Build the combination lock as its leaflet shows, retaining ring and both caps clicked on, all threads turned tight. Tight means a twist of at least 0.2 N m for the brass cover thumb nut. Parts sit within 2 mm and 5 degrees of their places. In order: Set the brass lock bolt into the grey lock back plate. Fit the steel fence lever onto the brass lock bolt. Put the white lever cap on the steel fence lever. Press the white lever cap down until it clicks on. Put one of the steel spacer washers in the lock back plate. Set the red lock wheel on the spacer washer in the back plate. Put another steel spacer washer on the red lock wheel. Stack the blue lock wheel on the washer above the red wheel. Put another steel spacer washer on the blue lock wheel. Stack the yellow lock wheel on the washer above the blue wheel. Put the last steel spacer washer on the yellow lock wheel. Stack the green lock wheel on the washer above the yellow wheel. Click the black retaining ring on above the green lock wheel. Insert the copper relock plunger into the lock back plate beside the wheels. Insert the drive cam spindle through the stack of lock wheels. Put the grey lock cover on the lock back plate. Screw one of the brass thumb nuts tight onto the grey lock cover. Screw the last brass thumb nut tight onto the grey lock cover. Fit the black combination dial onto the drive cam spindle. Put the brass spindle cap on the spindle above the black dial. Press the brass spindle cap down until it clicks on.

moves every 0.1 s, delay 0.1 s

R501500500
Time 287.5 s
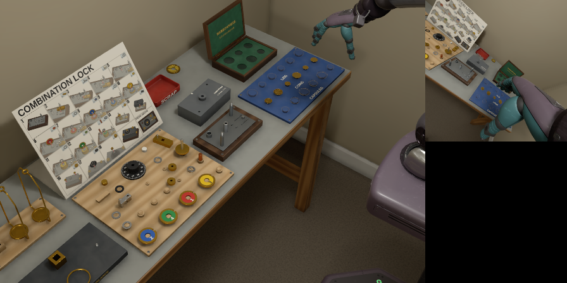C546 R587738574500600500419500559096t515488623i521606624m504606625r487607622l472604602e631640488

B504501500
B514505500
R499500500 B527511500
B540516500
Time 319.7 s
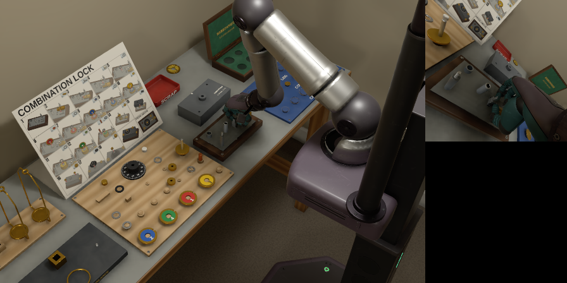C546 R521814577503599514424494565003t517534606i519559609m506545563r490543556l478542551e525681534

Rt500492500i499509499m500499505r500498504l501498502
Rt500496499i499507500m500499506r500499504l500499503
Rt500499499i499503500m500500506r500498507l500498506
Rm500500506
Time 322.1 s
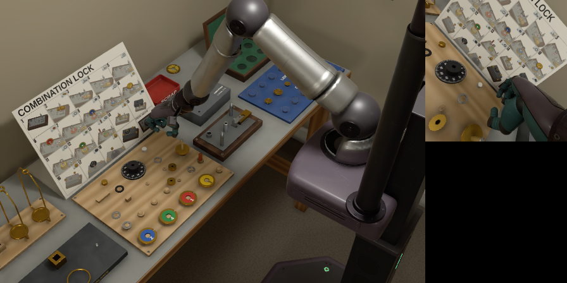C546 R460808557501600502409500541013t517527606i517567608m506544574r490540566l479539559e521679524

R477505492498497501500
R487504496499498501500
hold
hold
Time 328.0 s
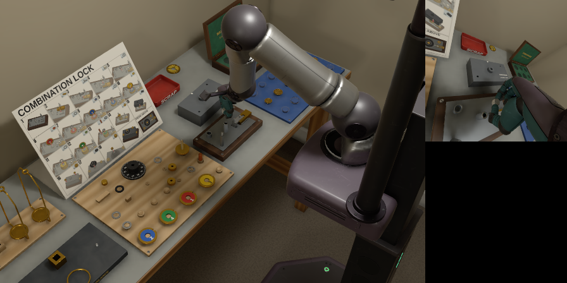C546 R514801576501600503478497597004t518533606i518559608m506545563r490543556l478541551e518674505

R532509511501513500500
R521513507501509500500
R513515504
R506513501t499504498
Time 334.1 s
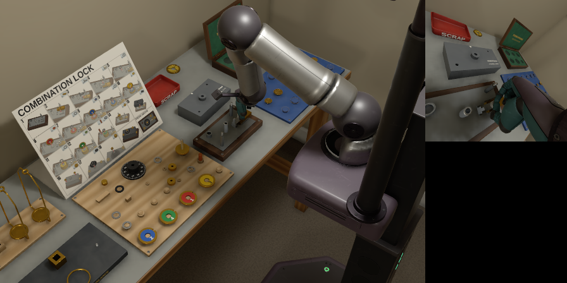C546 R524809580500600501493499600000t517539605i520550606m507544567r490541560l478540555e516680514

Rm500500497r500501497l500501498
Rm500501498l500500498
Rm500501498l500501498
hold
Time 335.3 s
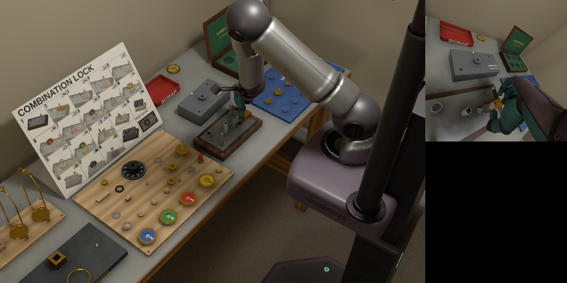C546 R521802578500600499487501599021t516522607i517572608m506543574r490540564l479539559e521673512

R462489479497476501500
R458492477497473502500
R455494475497472502500
R455495474497471502500
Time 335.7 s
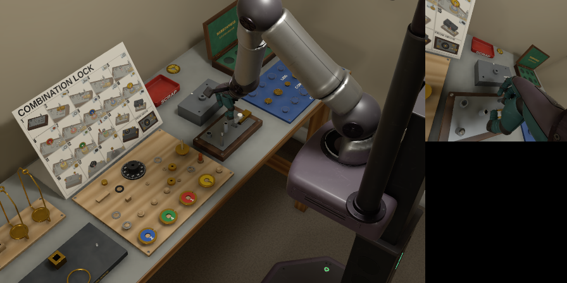C546 R509798571500600497460503592021t516522606i517572608m506544574r490540566l478539559e527666512

R455497474497471502500
R455499475497471503500e513498523
R454503475497471503500e510503527
R454507475497471503500
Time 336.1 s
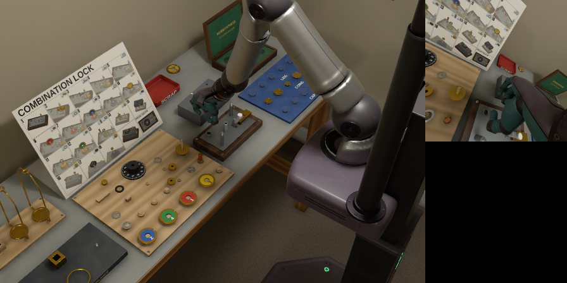C546 R493797562500600493432505573021t516522606i517572608m506544574r490540566l478539559e532664517

R455510474497471503500
R455512475497471504500
R455513474497471504500
R456513475497472505500
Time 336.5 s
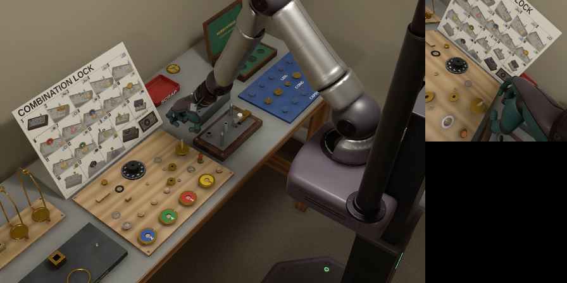C546 R478801553500600490411504546021t516522606i517572608m506544574r490540566l478539559e534667528

R460515477497474505500
R465516481497478504500
R474517487498483503500
R482517491499489503500
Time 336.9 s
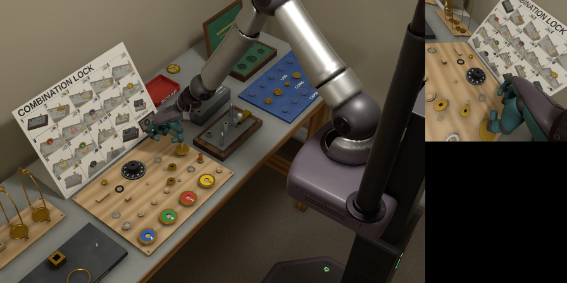C546 R464806545500599487402502518021t516522606i517572608m506544574r490540566l478539559e538678545

R491514495499494502500
R496511497
R500507499
hold
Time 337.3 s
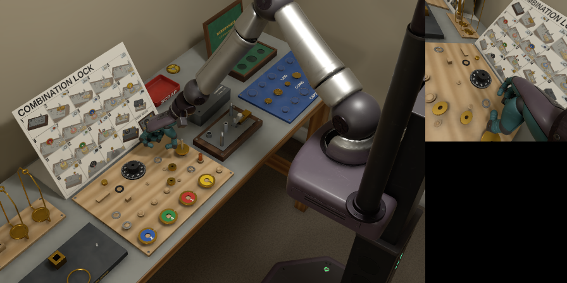C546 R461811544499599486401500511021t516522606i517572608m506544574r490540566l478539559e539687554

hold
hold
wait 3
R501500499
hold
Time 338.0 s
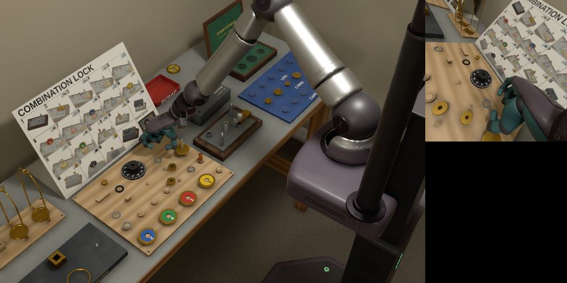C546 R460811544499599486401500511021t516522606i517572608m506544574r490540566l478539559e539688554

hold
hold
R500503499
R499507498
R497515496
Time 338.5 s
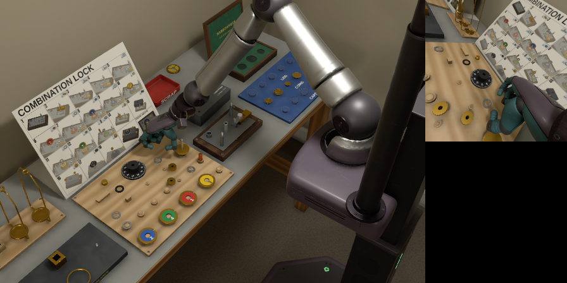C546 R460812543499599486401500511021t516522606i517572608m506544574r490540566l478539559e538688553

R496520495
R497521495
R498519497
R500514498
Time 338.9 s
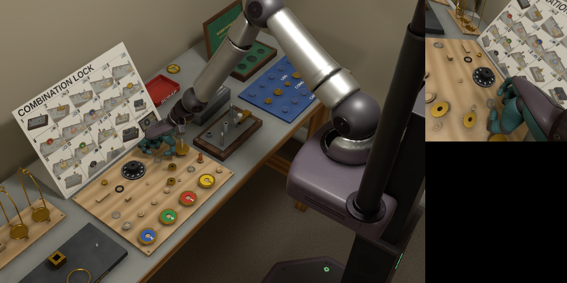C546 R459818542499599486401500511021t516522606i517572608m506544574r490540566l478539559e533691551

R500509499
R501504500
R501501500
hold
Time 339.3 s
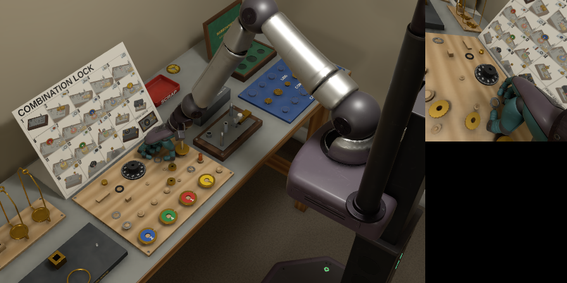C546 R459822542499599486401500511021t516521606i517572607m506544574r490540566l478539559e530694550

hold
Rt501505500i500495500
hold
Ri500495500
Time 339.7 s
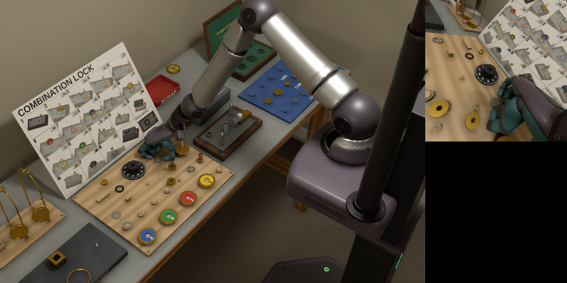C546 R459822542499599486401500511018t517524606i517570608m506544574r490540566l478539559e530694550

Ri500495500
Rt500501500i500495500
Rt500502500i500495500
Rt500503500i500495500
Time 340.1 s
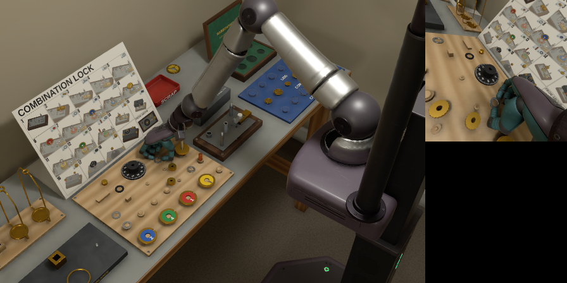C546 R459822542499599486401500511012t517527606i518564608m506544574r490540566l478539559e530694550

Rt500499500i500499500
Rt500502499i500498499m500500498r500501499l500500499
Rt500503498i500497498m500500497r500500497l501500497
Rt501505499i501496499m500500497
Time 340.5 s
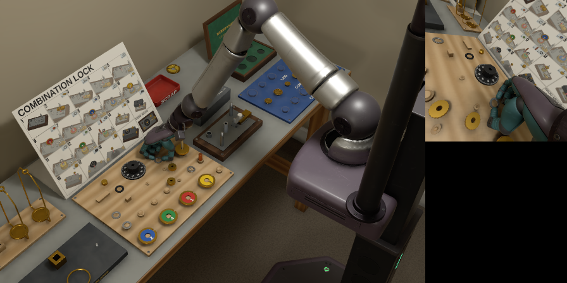C546 R459822542499599486401500511011t517527606i518563608m506544573r490540565l478539559e530694550

Rt500504499m500500497r500500497l501500497
Rm500500497r500500497
Rm500500497r500500497l500500498
hold
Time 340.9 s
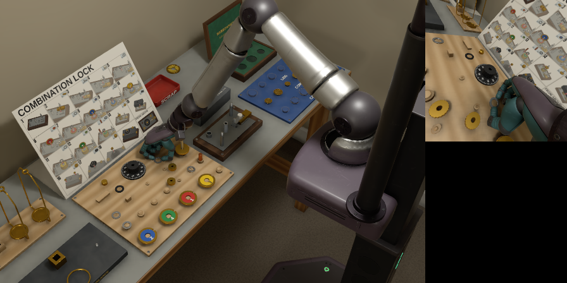C546 R459822542499599486401500511011t518528607i518563608m506544569r490540561l479539555e530694550

Rm500500497r500501498l500501498
hold
R501499500
R501496500m500501498r499501499l500501499
R501490500
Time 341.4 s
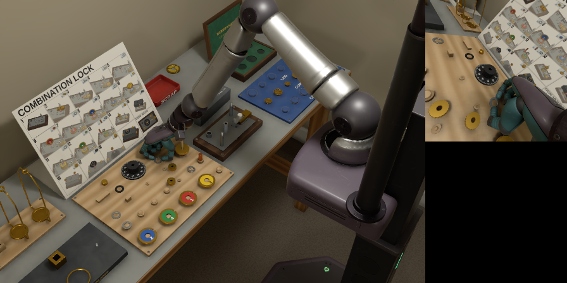C546 R459821542499599486401500511011t518528607i518563608m507544566r491541559l479540553e530694550

R501483500
R502475500
R504469501
R508466503
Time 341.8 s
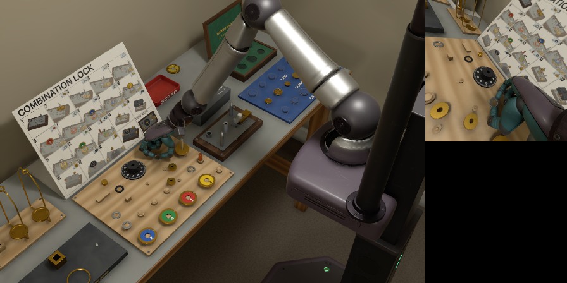C546 R459817542499599486401500511011t518528607i518563609m506545564r490541558l478541552e533691551

R516467507
R527471513500501500500
R538475519500502500500
R547479523500502500500
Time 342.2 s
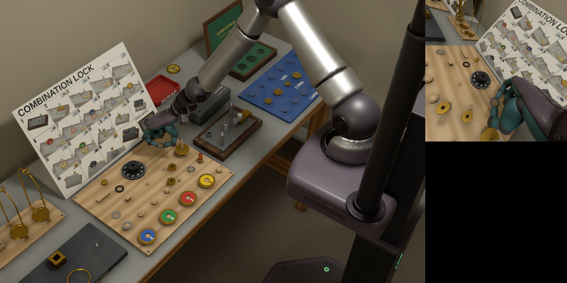C546 R463806544499599486401500511011t518528607i518563609m506545564r490541558l478541552e543684554

R554483526500502500500
R557487527500502500500
R558491529500503500500
R558497528
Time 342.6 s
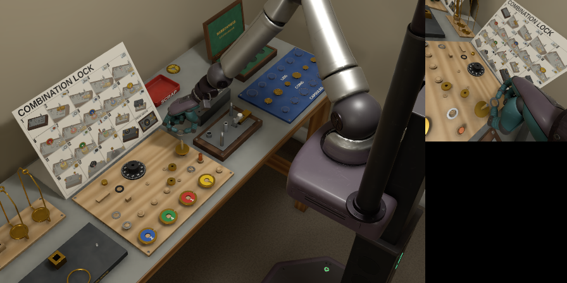C546 R479800553498599487401500514011t518528607i518563609m506545564r490541558l478541552e561679561

R558502528499503500500e585527526
R556507527e584534522
R552510525500502500500e578536515
R543511521500502500500e563533508
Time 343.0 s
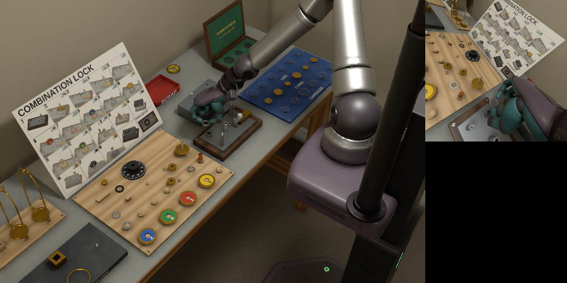C546 R498800563498599486401500517011t518528607i518563609m506545564r490541558l478541552e587685569

R533512516e546527504
R522511510e529520502
R513509505e514513502
R506506502e505506501
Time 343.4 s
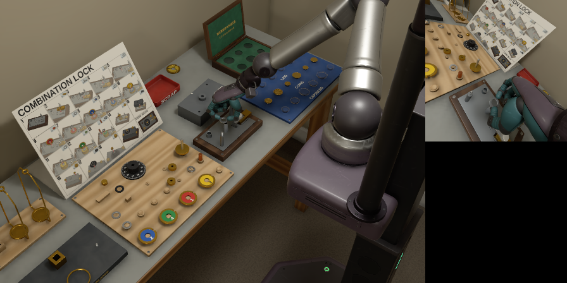C546 R511804569497599486402500519011t518528607i518563609m506545564r490541558l478541552e605694571

Re500502501
hold
hold
hold
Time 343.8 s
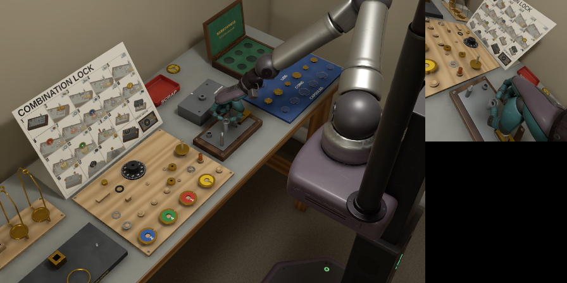C546 R512806570498599486402500519011t518528607i518563609m506545564r490541558l478541552e606696571

hold
hold
R500499499
R500499498
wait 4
